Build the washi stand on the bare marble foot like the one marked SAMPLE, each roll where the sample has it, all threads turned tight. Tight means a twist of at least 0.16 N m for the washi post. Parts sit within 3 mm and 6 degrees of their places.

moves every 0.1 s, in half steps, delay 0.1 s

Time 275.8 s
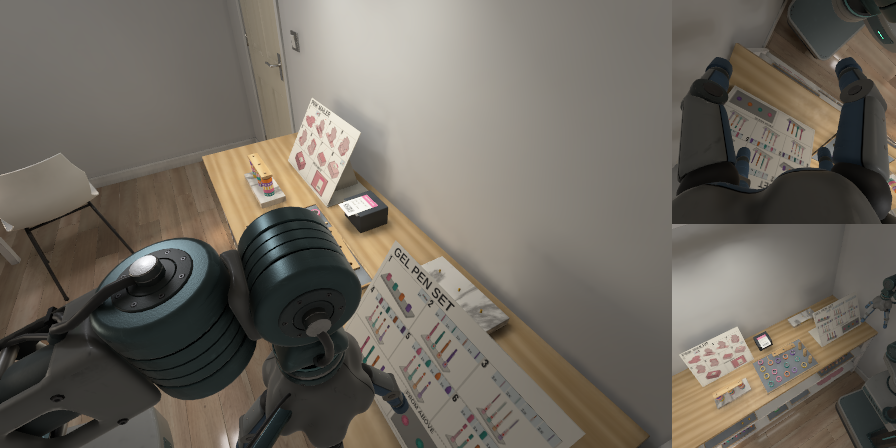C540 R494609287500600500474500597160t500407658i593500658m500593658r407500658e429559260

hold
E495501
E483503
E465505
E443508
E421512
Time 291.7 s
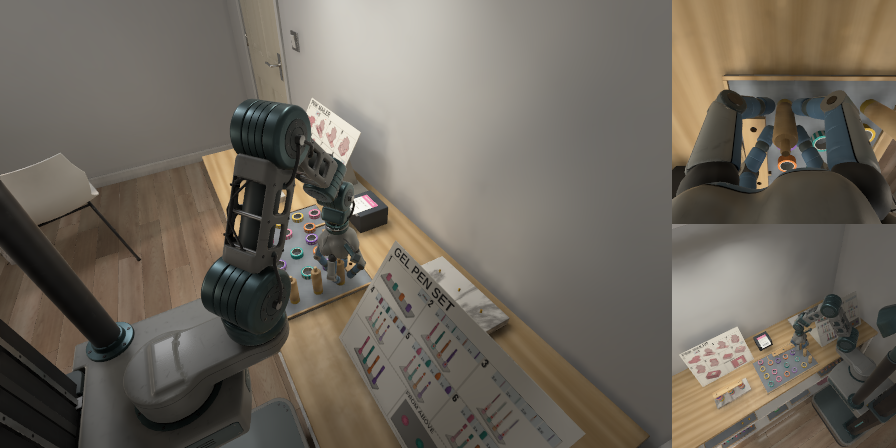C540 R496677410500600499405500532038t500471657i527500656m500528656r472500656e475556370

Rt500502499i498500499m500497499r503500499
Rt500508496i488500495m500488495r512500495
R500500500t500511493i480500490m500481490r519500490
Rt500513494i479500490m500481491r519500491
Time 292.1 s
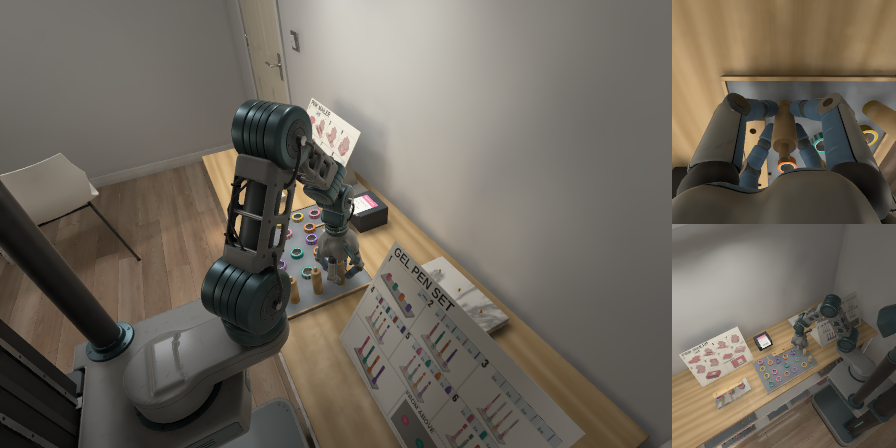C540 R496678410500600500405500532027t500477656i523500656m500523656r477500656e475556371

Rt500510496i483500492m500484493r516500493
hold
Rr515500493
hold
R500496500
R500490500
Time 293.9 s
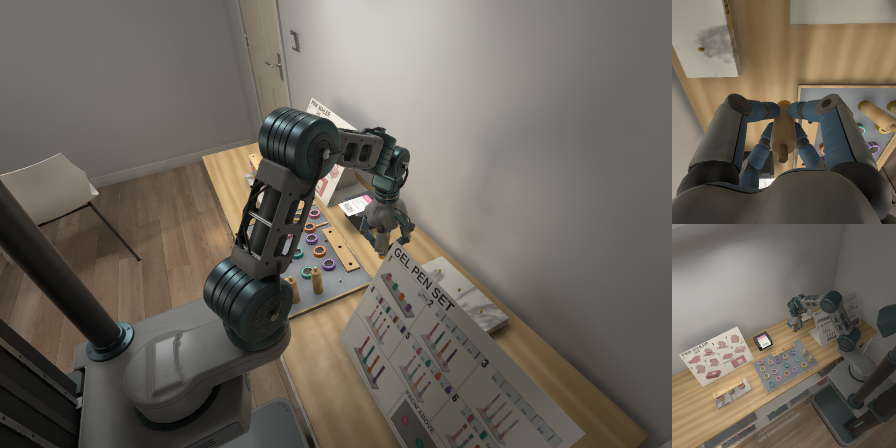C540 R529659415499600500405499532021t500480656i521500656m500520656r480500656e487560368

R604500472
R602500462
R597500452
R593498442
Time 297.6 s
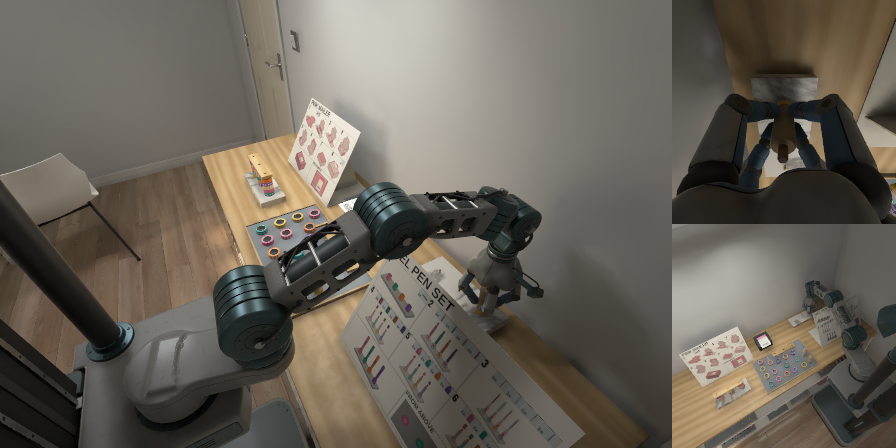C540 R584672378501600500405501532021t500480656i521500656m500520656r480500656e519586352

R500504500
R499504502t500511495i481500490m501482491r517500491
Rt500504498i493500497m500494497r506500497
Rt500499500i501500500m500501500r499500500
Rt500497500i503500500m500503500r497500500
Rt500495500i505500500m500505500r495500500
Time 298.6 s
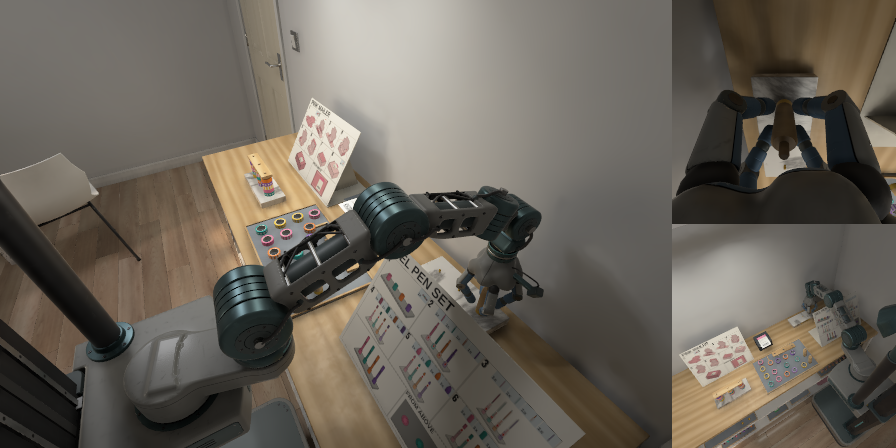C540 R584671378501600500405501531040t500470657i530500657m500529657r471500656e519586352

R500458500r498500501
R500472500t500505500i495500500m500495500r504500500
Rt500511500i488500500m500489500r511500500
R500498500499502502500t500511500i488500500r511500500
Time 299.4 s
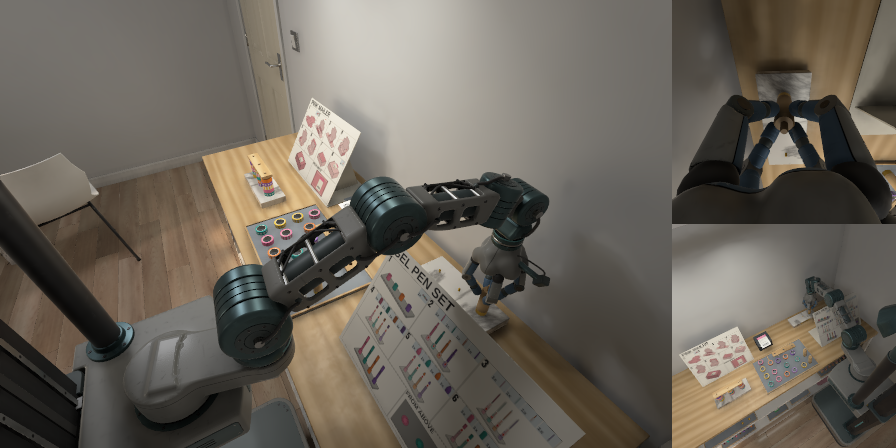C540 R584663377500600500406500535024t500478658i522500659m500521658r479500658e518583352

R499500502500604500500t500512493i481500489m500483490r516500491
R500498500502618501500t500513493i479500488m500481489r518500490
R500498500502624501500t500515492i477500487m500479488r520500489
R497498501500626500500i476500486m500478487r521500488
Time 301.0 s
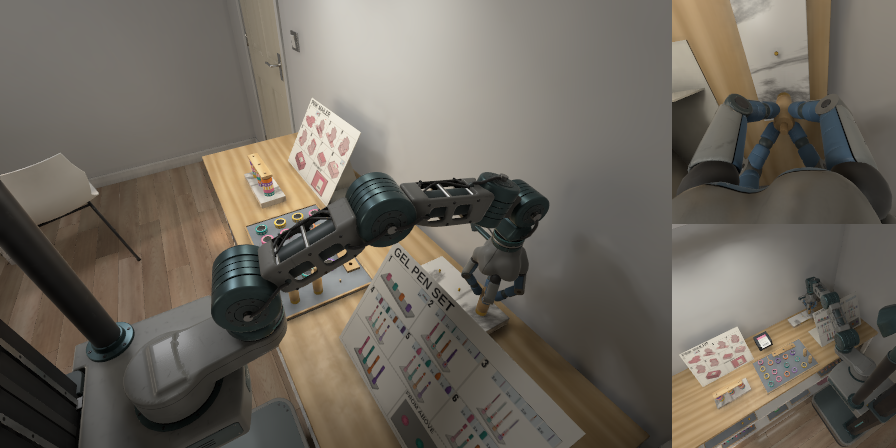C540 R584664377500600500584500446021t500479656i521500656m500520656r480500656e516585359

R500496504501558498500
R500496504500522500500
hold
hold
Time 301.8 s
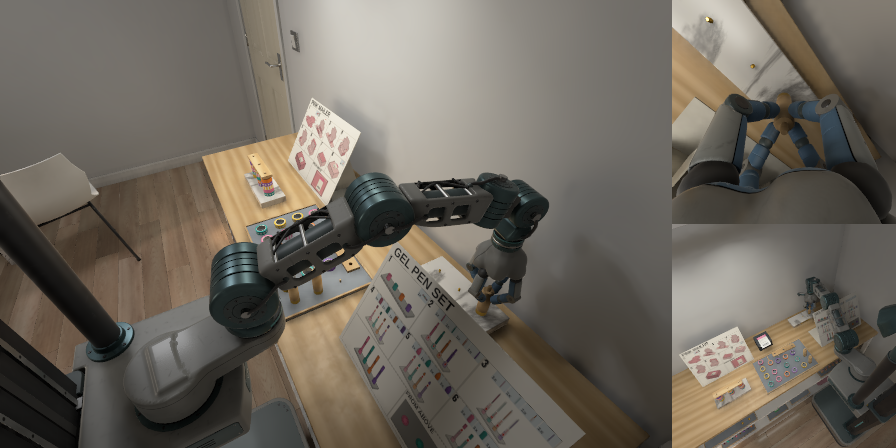C540 R584664377500600500552500414022t500479656i521500657m500520656r480500656e515585359

R500496504500402500500t500495500i505500500m500504500r495500500e500498500
R499498502500384500500t500491500i509500500m500509500r490500500
R500500500500376500500t500492501m500511500r489500501
R501500498500374500500m500508501r493500501
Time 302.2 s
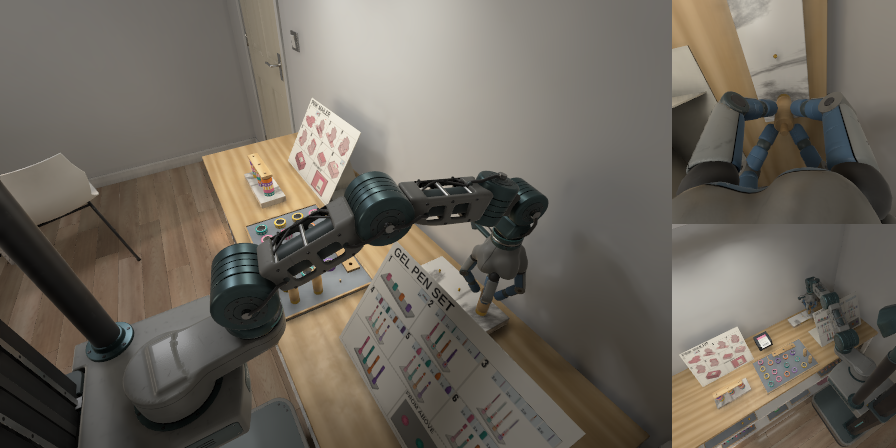C540 R584663378500600500588500453030t500475656i525500657m500525657r476500656e515585359

R501500498500374500500i503500501m500503501
R501500498500374500500
R499500497500376500500t500499500
R498500499500376500500
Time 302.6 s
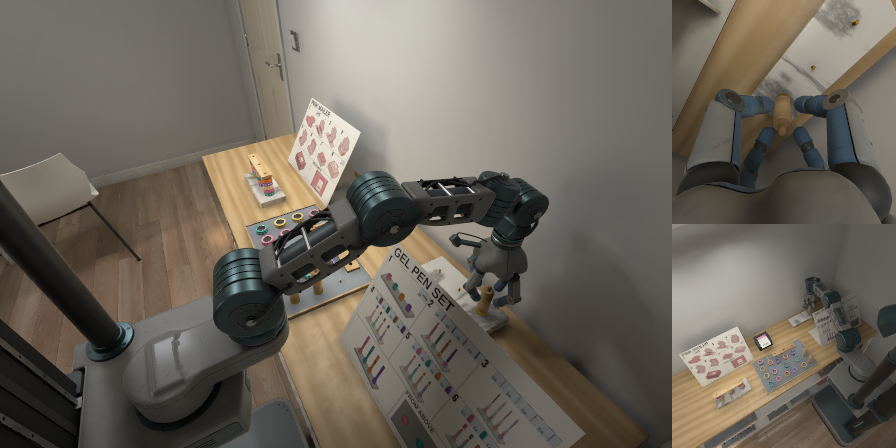C540 R584663378500600500587500550045t500468657i532500657m500533658r467500657e517583357

R499500502498374499500
R501500503498374499500
R500500500500374500500
R501500498500376500500
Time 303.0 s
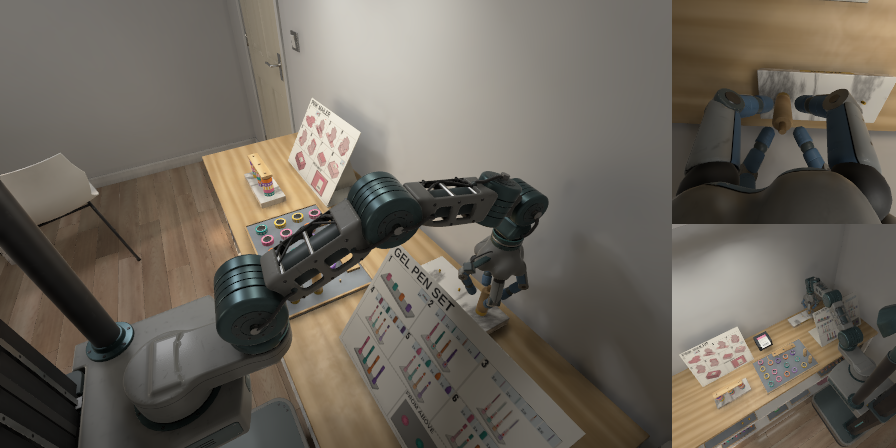C540 R584663378500600500515500599046t500468657i533500658m500533658r467500657e517583355

R500500500500376500500
R499498502500374500500
R500498500500374500500
R501500498501378498500
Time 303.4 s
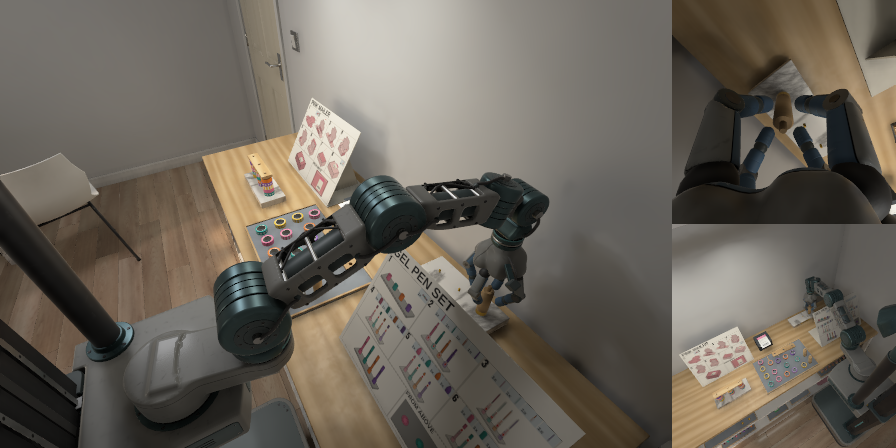C540 R584663378500600500441500581046t500468657i533500658m500533658r467500657e518583353

R500502500500392500500
R500500500498412499500t500505501i493500500m500494500r505500501
R500500500500450500500t500511501i487500500m500487500r511500501
Rt500512500i487500500m500487500r512500500
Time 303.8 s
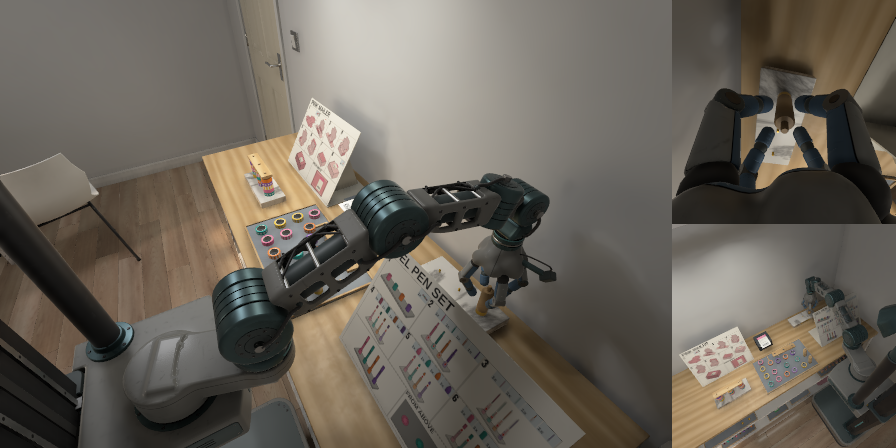C540 R584663378500600500400500506044t500468657i532500658m500532658r468500657e519584351

R500500500500502500500i495500499r510500499
R499500502500512500500t500505497i492500496m500493496r508500496
R499500502500538500500t500509494i483500491m500485491r514500492
R500500500500566500500t500511493i480500489m500483489r515500491
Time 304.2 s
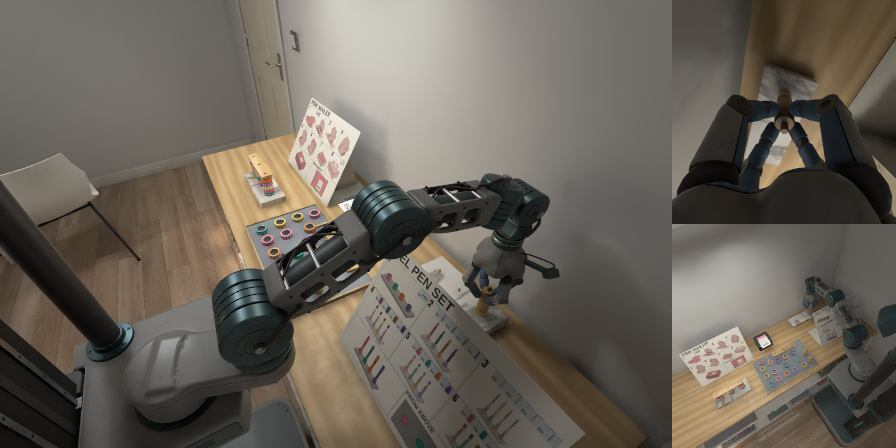C540 R584663378500600500400500501024t500478658i523500658m500521658r479500657e519584351

R499498502500594500500t500512495i480500490m500482491r515500492
R500496500500614500500t500513494i478500488m500481489r517500490
R499496502500624500500t500514493i476500487m500478488r520500489
R499496502500626500500t500515492i475500486m500477487r521500488
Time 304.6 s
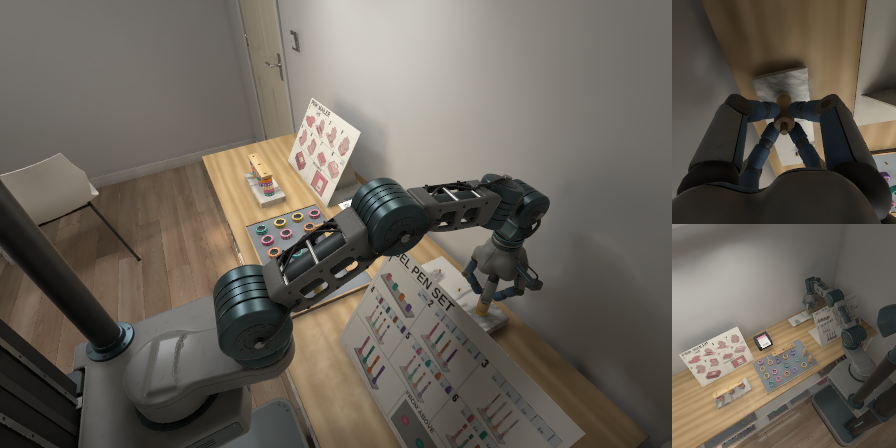C540 R584664377500600500419500559021t500479656i521500657m500520656r480500656e519583352

R497496501500626500500
R497496501500626500500
R497496501500626500500
R499496502500624500500
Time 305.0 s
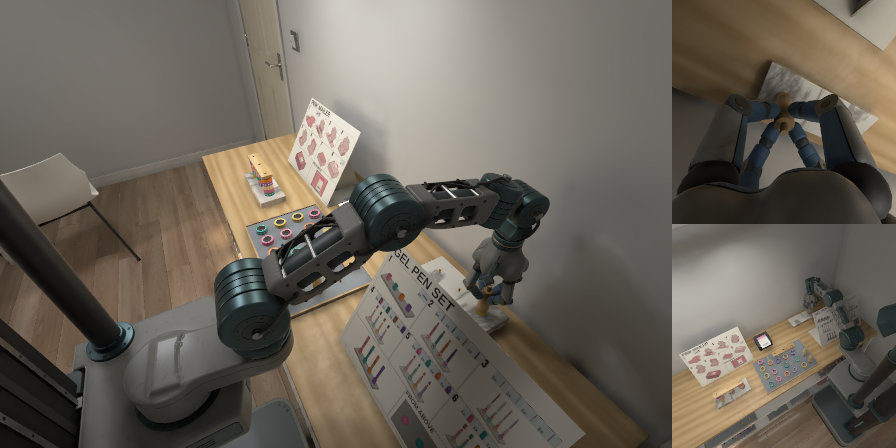C540 R584664377500600500485500599021t500480656i521500657m500520656r481500656e518583354

R499496502500624500500
R498496503500626500500
R498496503500626500500
R498496503500624500500
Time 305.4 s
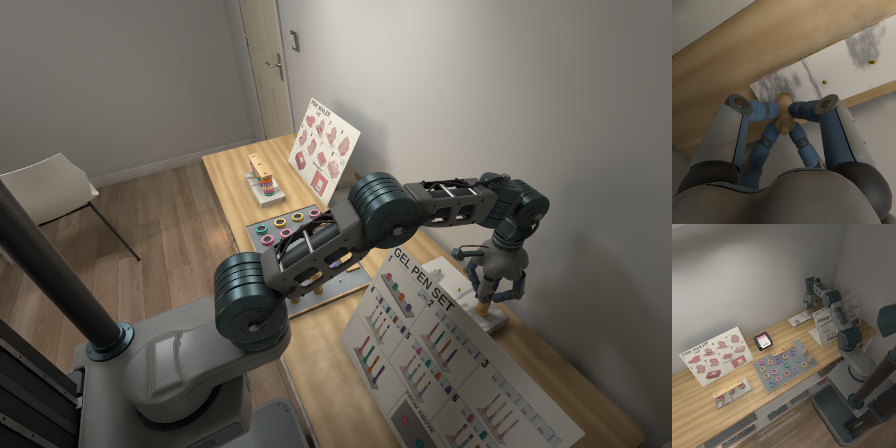C540 R584664377500600500576500565021t500480656i521500657m500520656r481500656e517583356

R498496503501624498500
R498496503501626498500
R498496503500626500500e493510512
R498496503502622501500
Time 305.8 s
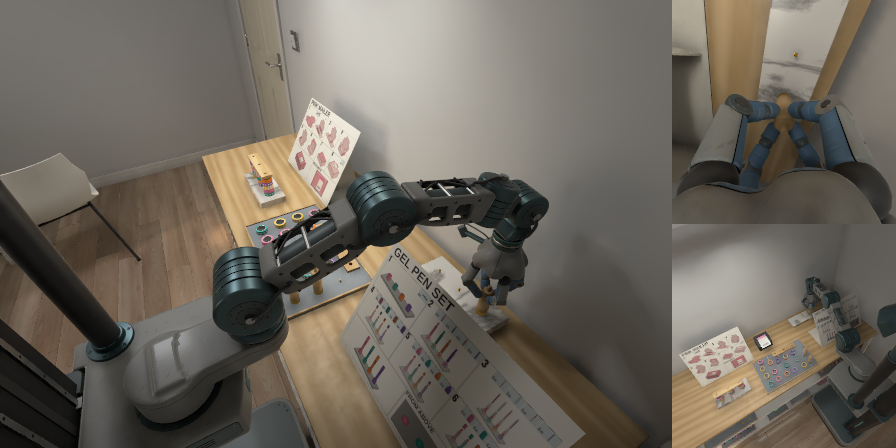C540 R584664377500600500598500482021t500480656i521500657m500520656r481500656e516584358

R498496503500606500500
R500496504500586500500m501477487
R500496504501550498500m501477487
R500496504501518498500m501477487
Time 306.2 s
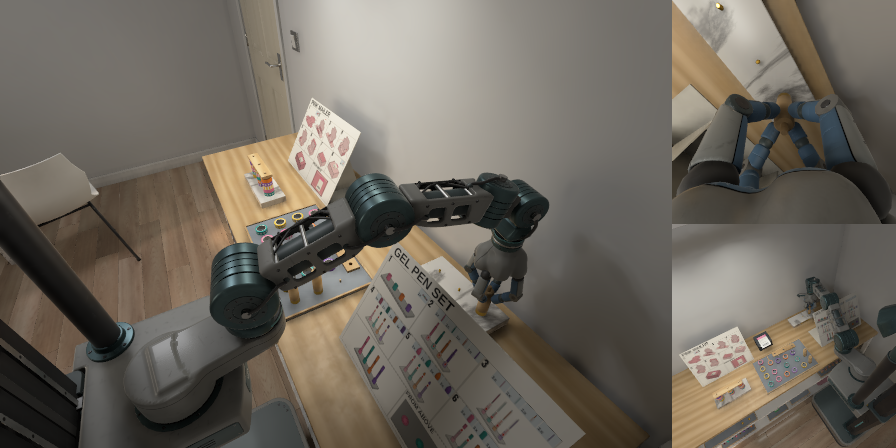C540 R584664377499600500558500419021t500480656i521500657m500520656r481500656e516586360

Rm501477487
Rm501477487
Rm502477487
Rt500507497i487500494m501488494r511500495
R500494504500496500500t500499500i499500500m500499500r500500499
R500494504500476500500t500498500i502500500m500502500r498500500
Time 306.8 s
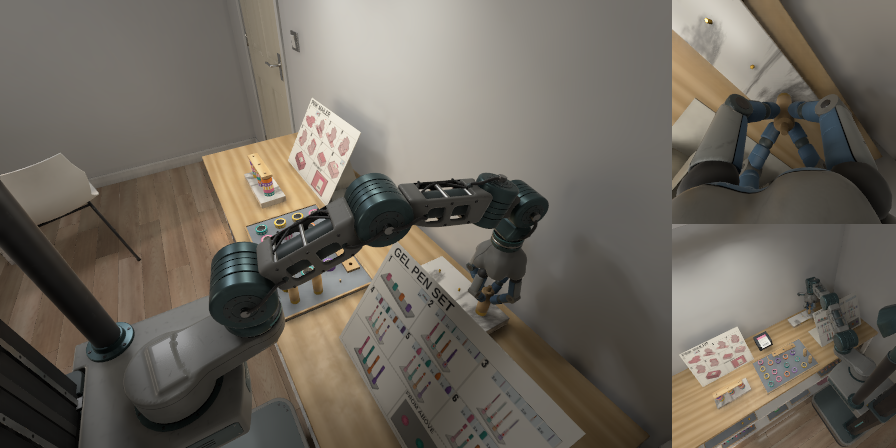C540 R584664377500600500551500414021t500480656i521500657m500520656r480500656e515586360

R501496503500446500500t500496500i504500500m500504500r496500500
R499498502500414500500t500491500i510500499m500509499r492500500
R500500500500392500500t500491501i510500500m500510500r490500501
R500500500500380500500m500508500
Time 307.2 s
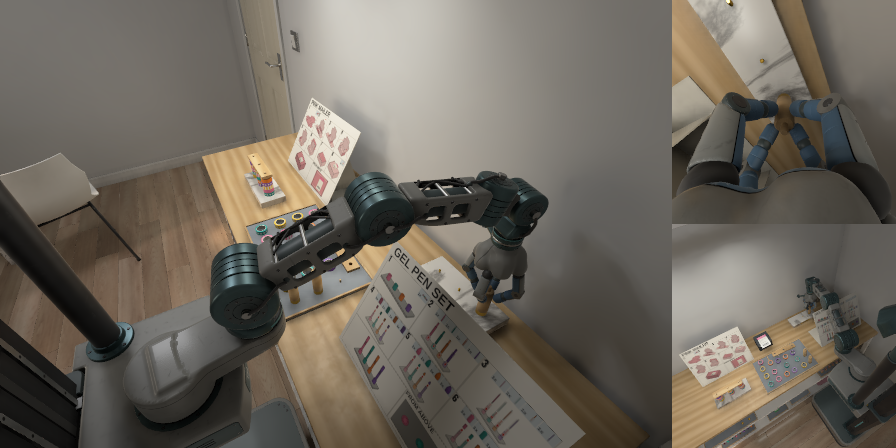C540 R584663378500600500577500436031t500475656i525500657m500525657r475500656e515585359

R499500497500376500500t500497501m500504501
R501500498500374500500
R501500498500374500500
R500500500500374500500t500499500e501500498
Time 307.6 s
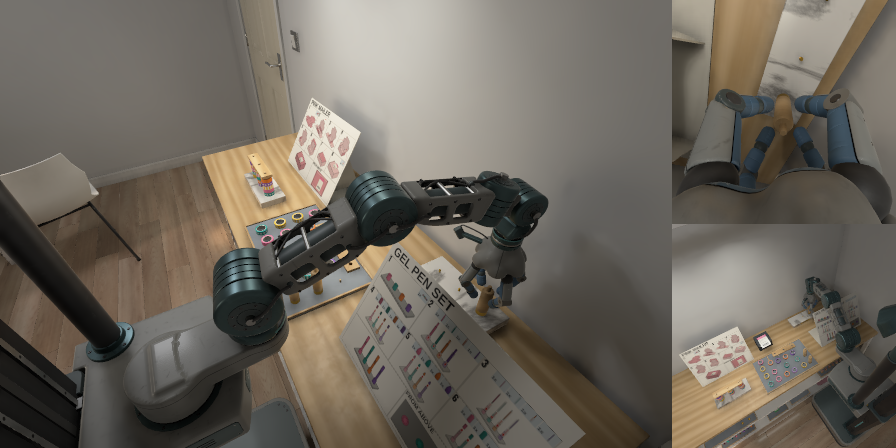C540 R584663378500600500598500518045t500468657i532500657m500533657r468500657e516583357

R500500500500376500500
R498500503498376499500
R500500500498374499500
R501498498500374500500
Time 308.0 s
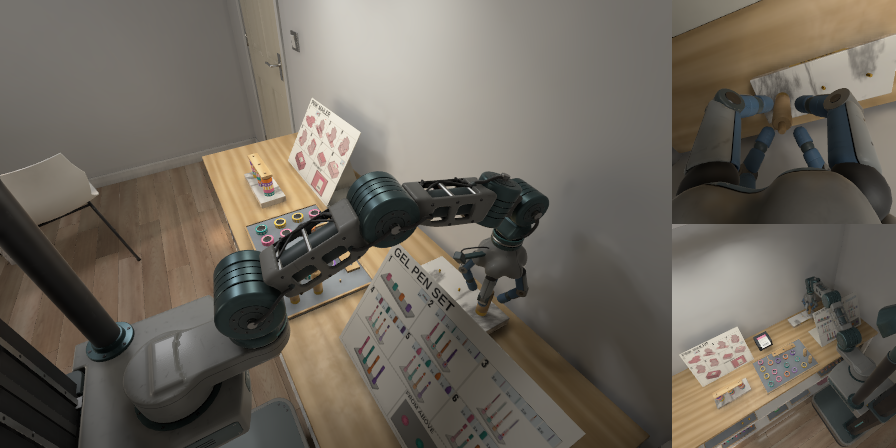C540 R584663378500600500548500588046t500467657i533500657m500533658r467500657e517583356

R500498500500374500500
R500500500500376500500
R500500500498376499500
R500500500498376499500
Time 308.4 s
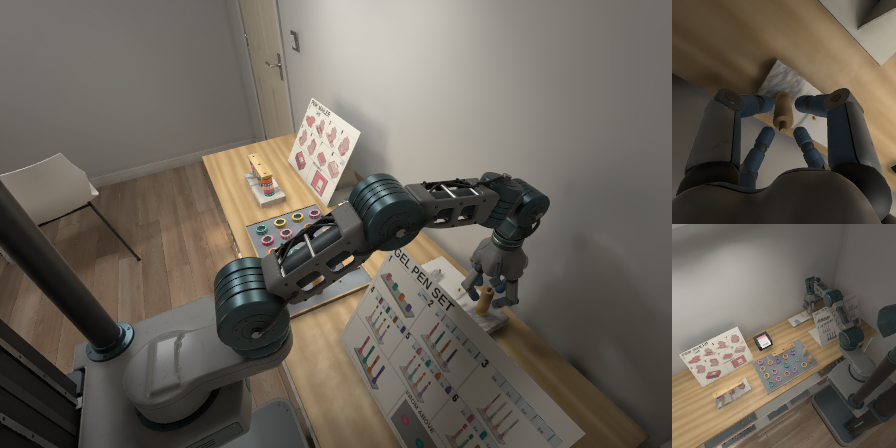C540 R584663378500600500461500592046t500467657i533500657m500533658r467500657e518583354

R500500500500374500500
R500500500500384500500
R500500500500400500500
R497500501500430500500t500512500i489500500m500488500r511500500
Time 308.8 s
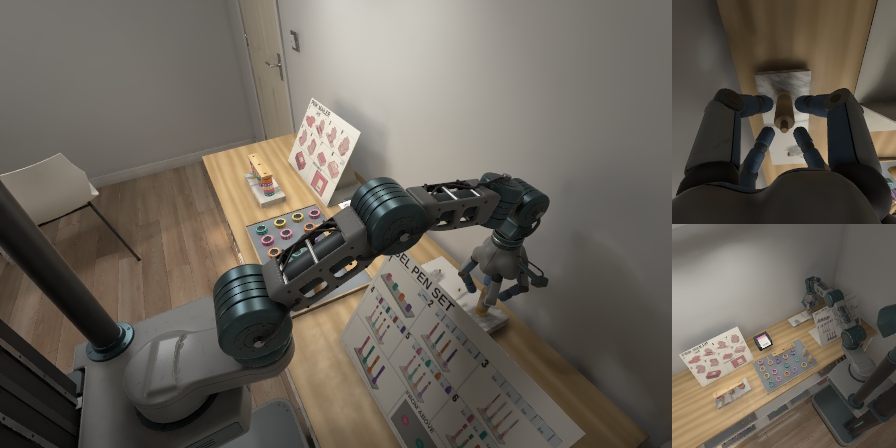C540 R584663378500600500404500529046t500467657i533500657m500533658r467500657e518583352

R498500499500468500500
Rt500512500i489500500m500487500r512500500
R501500498500506500500i495500500m500494500r505500500
R500500500500524500500t500499500i501500500m500495500r505500500
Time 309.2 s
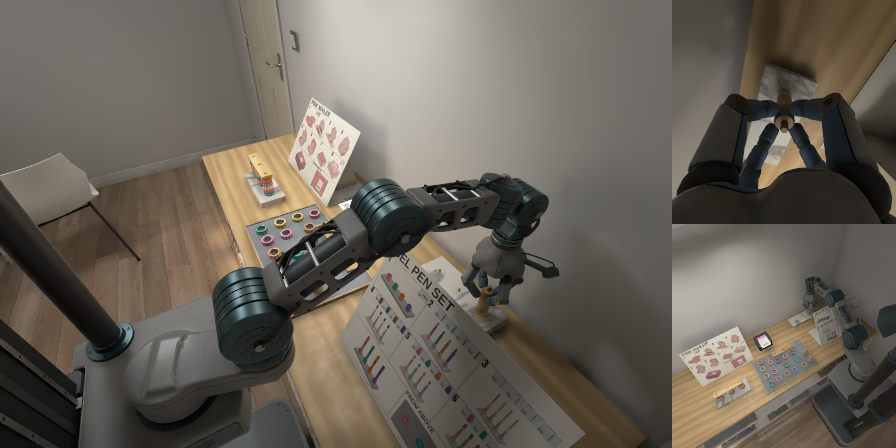C540 R584663378500600500400500498026t500478658i524500657m500522658r477500657e519583351

R500502500500552500500t500505498i495500498m500494497r504500498
R500502500500582500500t500512495i484500493m500484492r514500493
R500500500500606500500t500519491i474500487m500476486r522500487
R500500500500620500500t500520489i473500484m500473484r525500485
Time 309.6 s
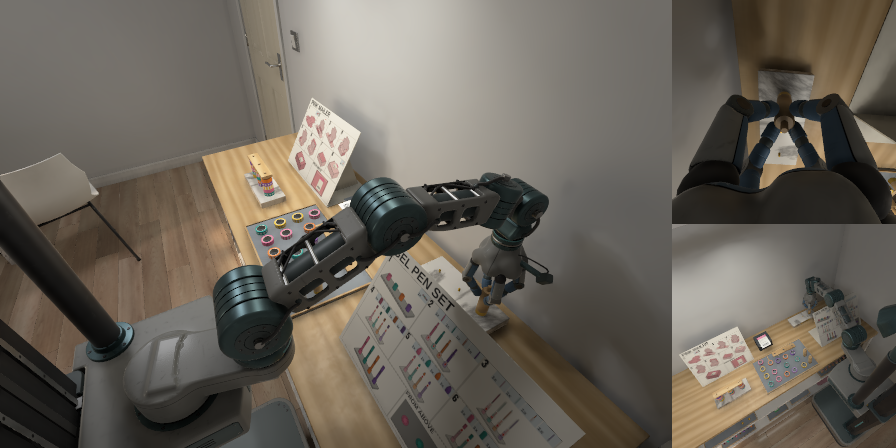C540 R584663378500600500405500532022t500478658i523500657m500520658r480500657e518583352

R498498499500626500500i474500485r524500486
R498498499500626500500t500519490
R497498501502626501500
R497498501502626501500
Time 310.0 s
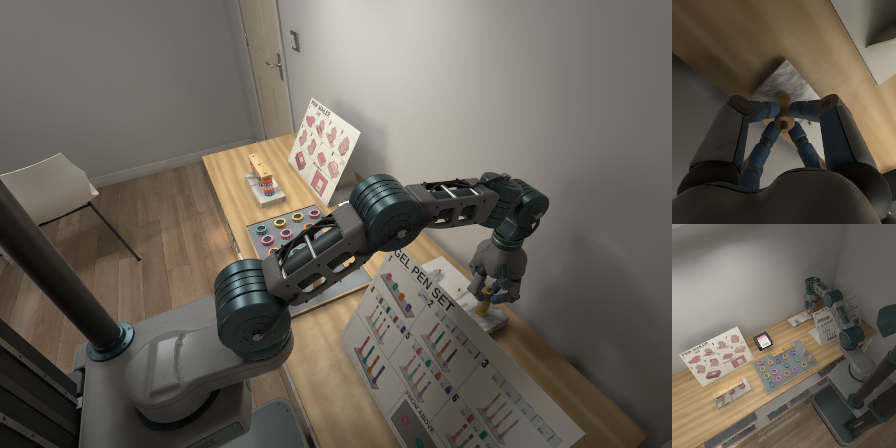C540 R584664378500600500453500588021t500479657i521500657m500519657r481500657e518583354

R497498501500624500500
R496498502500624500500
R496498502500626500500
R496498502502626501500
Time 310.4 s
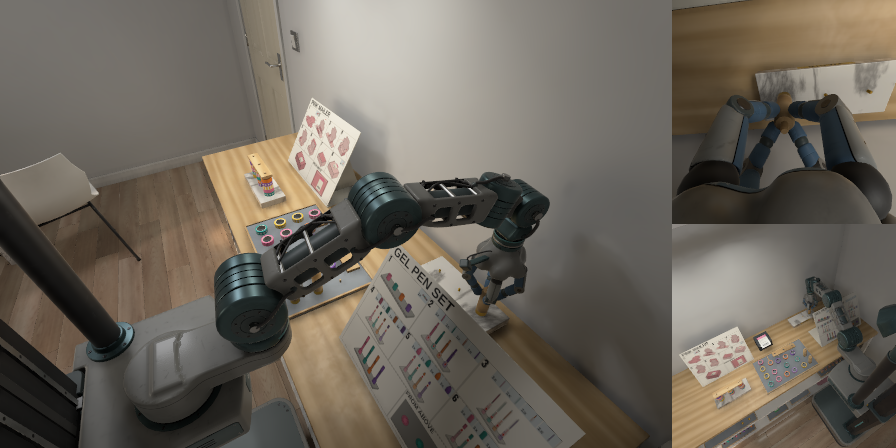C540 R584664377500600500550500587021t500479657i521500657m500519657r481500657e517583356

R496498502502624501500
R498498503500624500500
R498498503500624500500
R497498505500626500500
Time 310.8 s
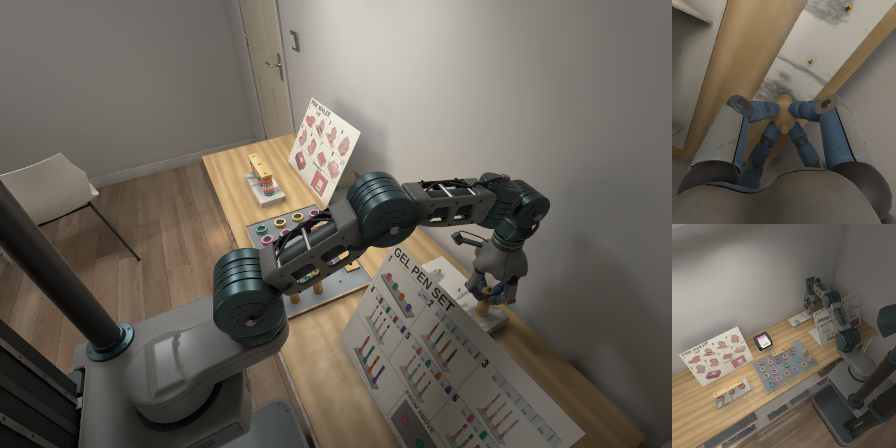C540 R584664377500600500599500515021t500479657i521500657m500519657r481500657e516584357

R497498505502626501500
R500498504500614500500
R500498504501598498500
R500498504501568498500
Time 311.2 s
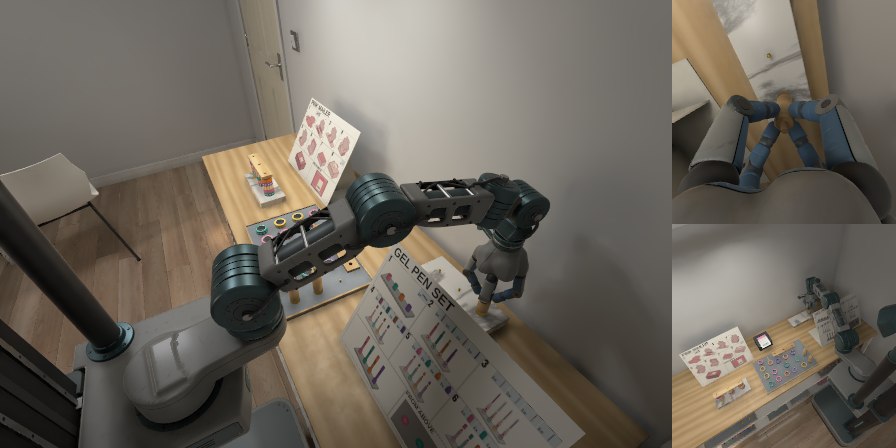C540 R584664377499600500575500434021t500479657i521500657m500519657r481500657e516585359

R500498504501532498500
R501498505500508500500
hold
hold
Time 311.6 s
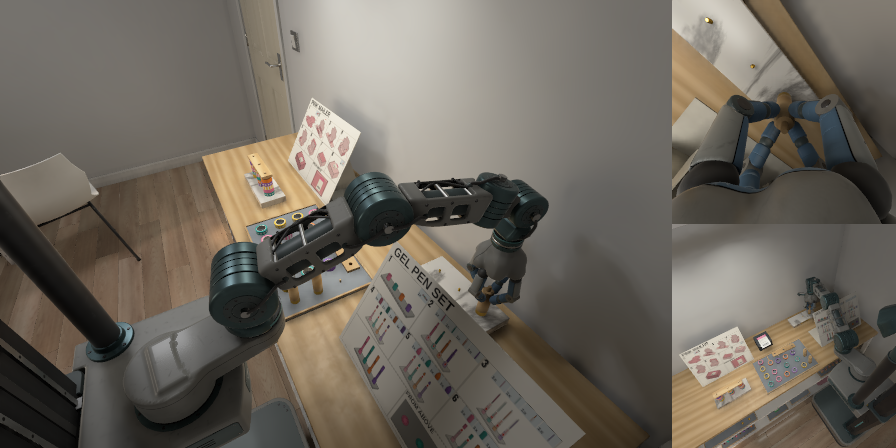C540 R584664377500600500551500414021t500480657i521500657m500519657r481500657e515585359

R500496504501496498500t500514493i480499490m501480489r518499490
R500496504501488498500t500505498i493500497m500493497r506500497
R501496505500462500500t500499500i501500500m500501500r499500500
R501496505500430500500t500497500i503500500m500503500r497500500
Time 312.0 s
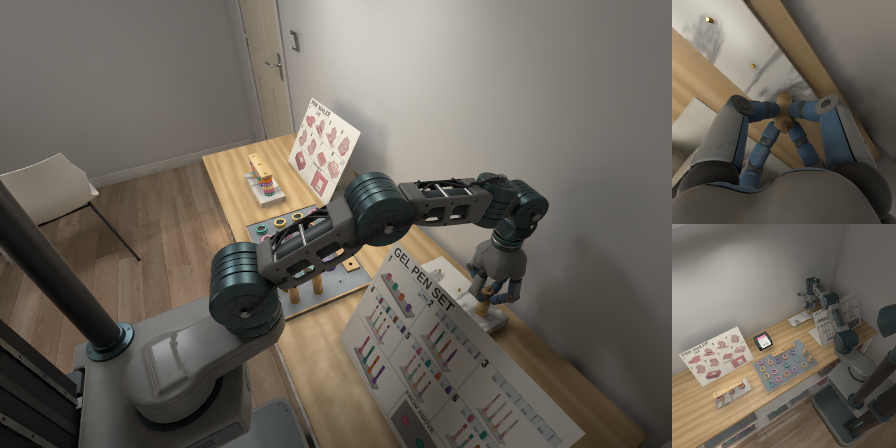C540 R584664377500600500553500415022t500479658i522500657m500520658r481500657e515585359

R500498504500400500500t500495500i505500500m500505500r495500500e500500500
R501498503500382500500t500489500i511500500m500512499r489500500
R500500500500376500500t500491500i508500500m500512499r488500500
R501500498500374500500m500508499r492500500
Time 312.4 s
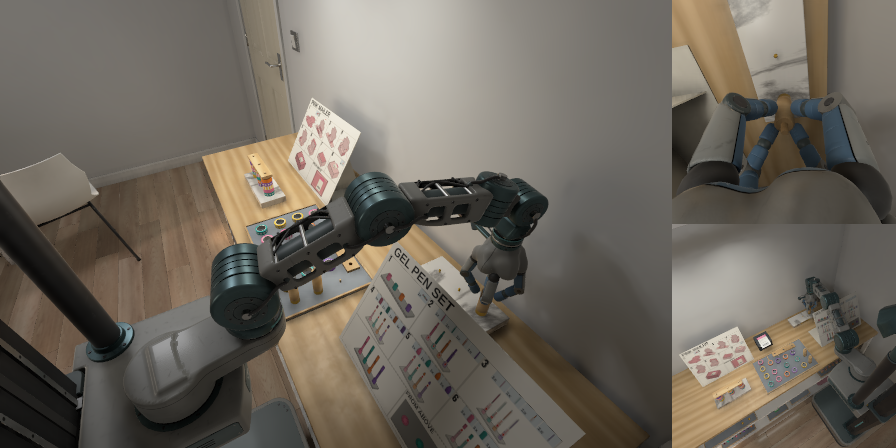C540 R584663378500600500593500463034t500473658i527500657m500526658r475500657e516585359

R501500498500374500500m500502500r497500500
R499498502500374500500
R500500500500376500500
R500500500500376500500m500499500
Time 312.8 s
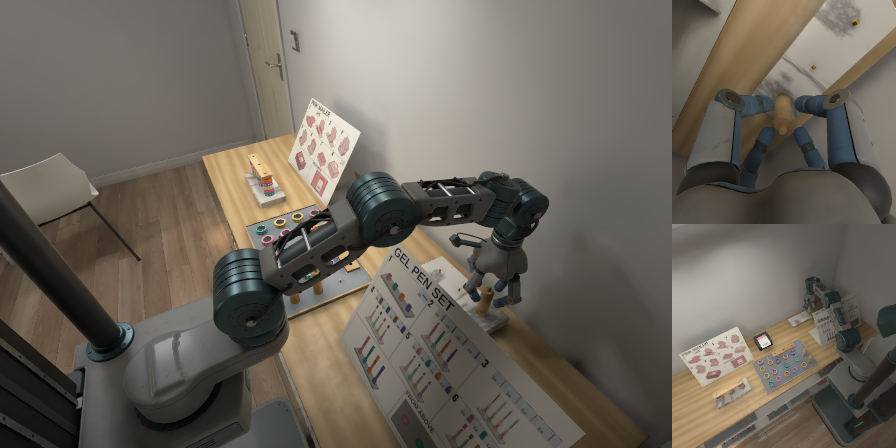C540 R584663378500600500587500550047t500467658i532500657m500534657r467500657e517584357

R500500500498374499500
R500500500498374499500
R500498500500374500500
R500500500500376500500
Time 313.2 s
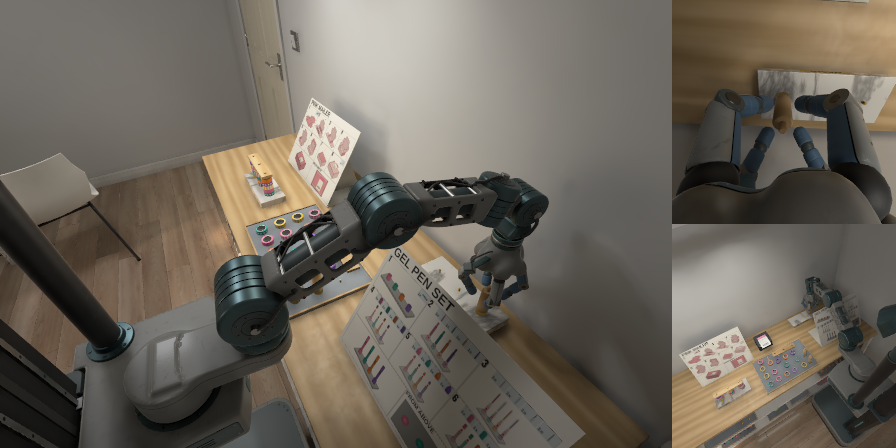C540 R584663378500600500515500599046t500467658i532500657m500533657r467500657e517583355

R500500500500376500500
R500500500500374500500
R500500500500374500500
R500500500500378500500
